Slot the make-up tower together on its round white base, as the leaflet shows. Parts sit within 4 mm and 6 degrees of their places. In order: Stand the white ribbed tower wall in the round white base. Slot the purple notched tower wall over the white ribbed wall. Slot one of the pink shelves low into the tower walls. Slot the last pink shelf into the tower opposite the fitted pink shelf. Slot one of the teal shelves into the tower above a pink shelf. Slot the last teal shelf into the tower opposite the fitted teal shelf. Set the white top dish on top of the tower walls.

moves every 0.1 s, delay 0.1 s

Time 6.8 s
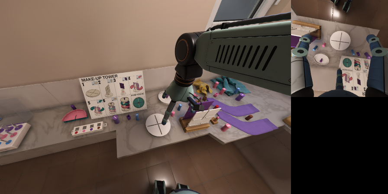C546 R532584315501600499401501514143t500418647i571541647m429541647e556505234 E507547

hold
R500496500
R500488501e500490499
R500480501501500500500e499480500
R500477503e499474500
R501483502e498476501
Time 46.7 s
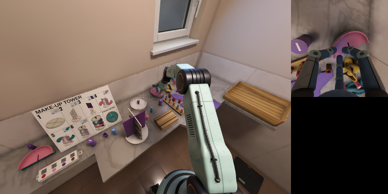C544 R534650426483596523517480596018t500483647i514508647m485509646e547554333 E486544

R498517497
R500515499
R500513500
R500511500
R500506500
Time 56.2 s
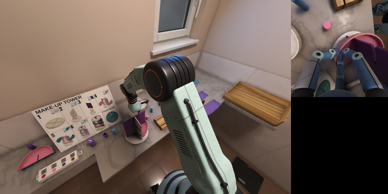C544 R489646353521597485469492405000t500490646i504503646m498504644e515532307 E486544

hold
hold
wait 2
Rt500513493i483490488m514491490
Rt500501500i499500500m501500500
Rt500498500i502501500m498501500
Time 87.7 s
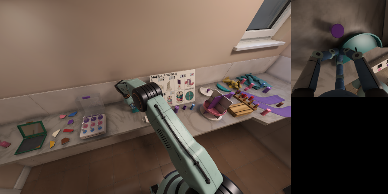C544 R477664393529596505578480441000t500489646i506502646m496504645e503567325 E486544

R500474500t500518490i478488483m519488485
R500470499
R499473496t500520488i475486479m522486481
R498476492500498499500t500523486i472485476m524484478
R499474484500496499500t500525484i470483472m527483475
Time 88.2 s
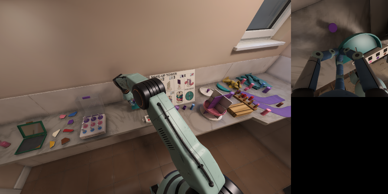C544 R477650392529596506579480442000t500489646i506503646m496504645e504560322 E486544

R504470477500493500500
R518467473500490500500
R532469472500488500500
R545474476500485500500
R554480480500482500500
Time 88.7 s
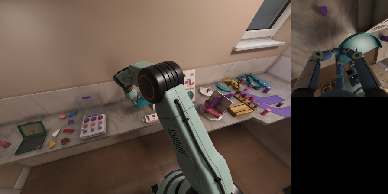C544 R486635379527596511588480457000t500489646i506503646m496504645e511538310 E486544

R558486484500480500500
R559489486500479499500
R561491487500478499500
R562492488500477500500t500522486i472485476m524484478
R562493489500476500500t500523485i471484474m525484477
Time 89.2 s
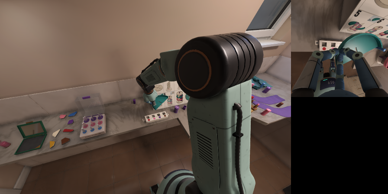C544 R518628371520596521598481494000t500489646i506503646m496504645e532518295 E486544

R562494489500475499500t500522486i472485476m524484478
R562495489500475499500t500517490i478488483m519487485
R561495489500476500500
R561495488500477499500t500520488i475486479m522486481
R559495487500478499500t500522486i472484476m524484478
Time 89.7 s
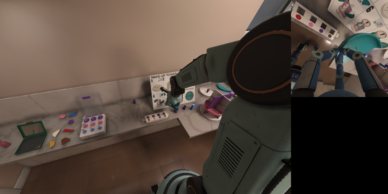C544 R551625364507596528591483537000t500489646i506503646m496504645e547510281 E486544

R558496486500478499500t500524484i470483472m527483475
R559496486500479499500
R559497485500480499500
R560498485500481499500
R560502486499484499500
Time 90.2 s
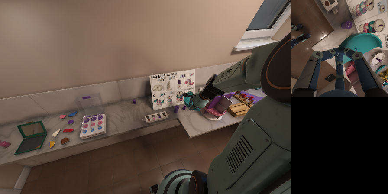C544 R582623356495596529571483568000t500490645i506503646m496504645e556509276 E486544

R557506490499486499500
R547511497500490499500
R535513502500493499500
R524512504
R514508503
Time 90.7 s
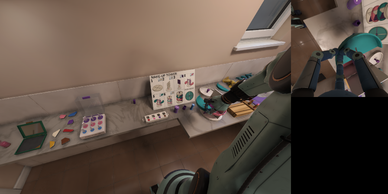C544 R607628354490596527556483581000t500490645i506503646m496504645e569513283 E486544

R506504502t500519489i475486480m521486482
Rt500517491i478488483m519487485
R500500500
Rt500518490
hold
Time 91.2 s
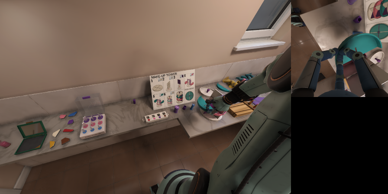C544 R609629354490596527556483581000t500489646i506503646m496504645e572515286 E486544

hold
R503500502499501500500
R507500503497503500500
R509500503497503500500
R508500503
R507500503499501500500
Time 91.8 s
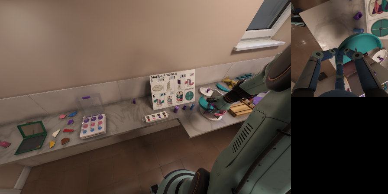C544 R612629355491597524558485580000t500489646i506503646m496504645e573516287 E486544

R508500502
R510499503t500519489i476487481m521487483
R512499504t500521487i473485478m523485480
R514500504t500524484i471484474m526484476
R514500504t500525484i470483473m527483475
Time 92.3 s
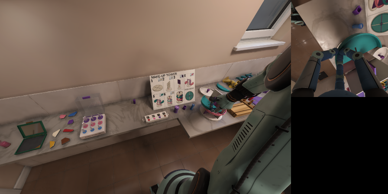C544 R617629357491597523559486580000t500489646i506503646m496504645e576518290 E486544

R512499504
R510499503t500524484
R508499502
R507500502
R507500504
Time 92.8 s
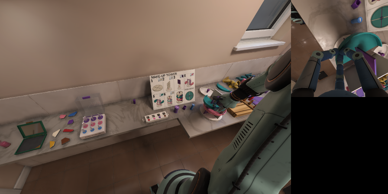C544 R623629359491597523559486580000t500490646i506503646m496504645e580520291 E486544

R506500504
R504500502
hold
R500499500
hold
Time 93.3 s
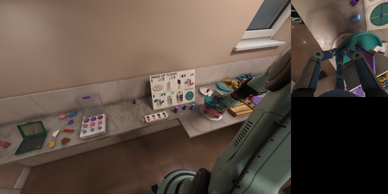C544 R625629360491597523559486580000t500490645i506503646m496504645e581521293 E486544

hold
R500500500
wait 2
R503500502
R506500503501501499500
R507500503
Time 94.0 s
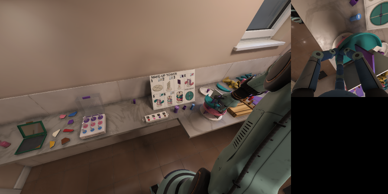C544 R626629361491597524559486579000t500490645i506503646m496504645e582521293 E486544

R507500502501501500500
R507500502
R507500502
R506500502
R505499502
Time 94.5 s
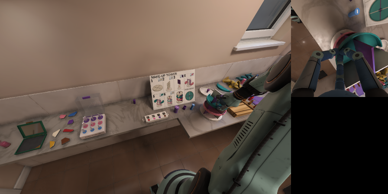C544 R630629362492597525560485578000t500490645i506503646m496504645e583523294 E486544

hold
R501500500
hold
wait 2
R500500500t500513493i483491488m515490489
Rt500499500i499500500m501500500
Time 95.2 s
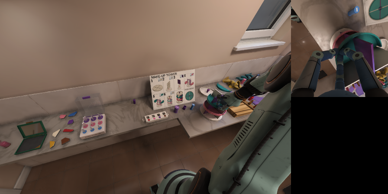C544 R631629362492597525560485579000t500490645i506503646m496504645e584523294 E486544

Rt500498500i502501500m498501500
Rt500496500i503502500m497502500
Ri502501499
hold
Rt500500499m499500500
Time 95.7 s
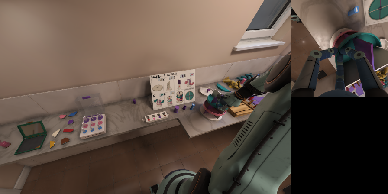C544 R631629362492597525560485578007t500485646i509505646m493506645e584523294 E486544

Rt500503500
hold
Rt500502500
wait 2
R500493500t500497500i506503500m493503500
R499485498t500495500m490503500
R498479496t500495500i505503500m491502501
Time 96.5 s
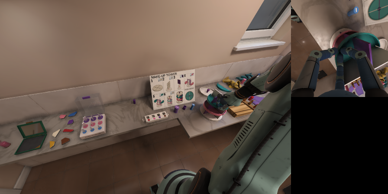C544 R631627362492597525560485579011t500486646i512506646m490508645e584523294 E486544

R498476497499499499500m496501501
R494469503499498498500t500499501
R489461512498497496500
R484457524498495494500
R482456534498494494500
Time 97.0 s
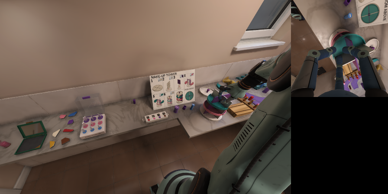C544 R628610365496597523557484581021t500482647i515508646m484509646e578518290 E486544

R486462535498495495500
R493469531499497496500
R498477522500498497500
R500484513
R500492506
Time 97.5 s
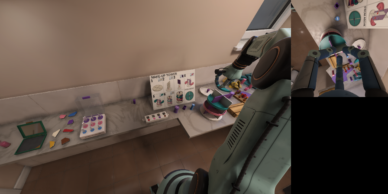C544 R623593380502598520549481585020t500482647i515508646m484509646e574520295 E486544

R500498502500500500500
hold
hold
B500499500
B500497500
B500494500
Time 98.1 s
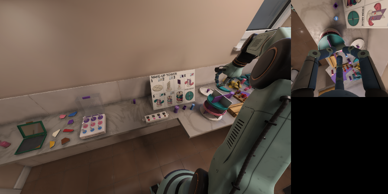C544 R623592381502598520549481585020t500482647i515508646m484509646e575521296 E486544

B501490501
B501486501
B501483501
B501480501
B501478501
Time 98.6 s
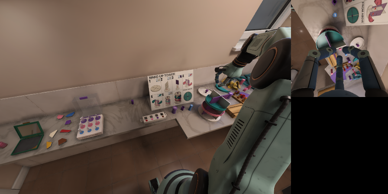C544 R623592381502598520549481585020t500482647i515508646m484509646e575521296 E486544

B501475501
B502473501
B502470501
B502468502
B502466502
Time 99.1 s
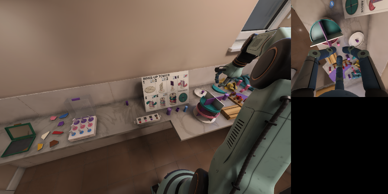C544 R623592381502598520549481585020t500482647i515508646m484509646e575521296 E486544

B502464502
B502463502
B502462502
B502461502
B502461502
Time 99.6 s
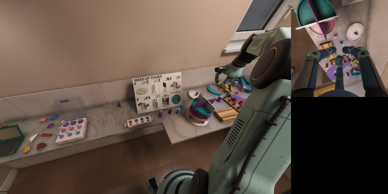C544 R623592381502598520549481585020t500482647i515508646m484509646e575521296 E486544

B502461502
B503461502
B503462502
B502462501
B502463501
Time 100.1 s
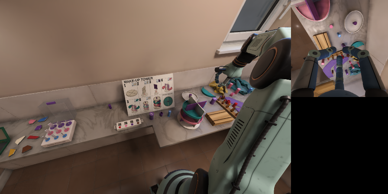C544 R623592381502598520549481585020t500482647i515508646m484509646e575521296 E486544

B502464502
B502466502
B502468502
B502470501
B501472501
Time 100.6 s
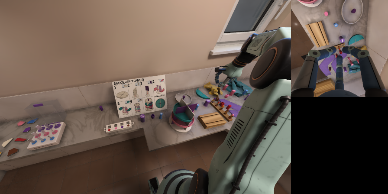C544 R623592381502598520549481585020t500482647i515508646m484509646e575521296 E486544

B501475501
B501478501
B501481501
B501484501
B501487501
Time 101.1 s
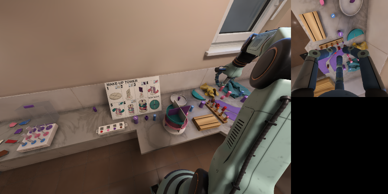C544 R623592381502598520549481585020t500482647i515508646m484509646e575521296 E486544

B501490501
B500493500
hold
hold
hold
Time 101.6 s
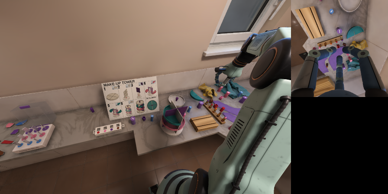C544 R623592381502598520549481585020t500482647i515508646m484509646e574521296 E486544

hold
hold
hold
hold
R500507505
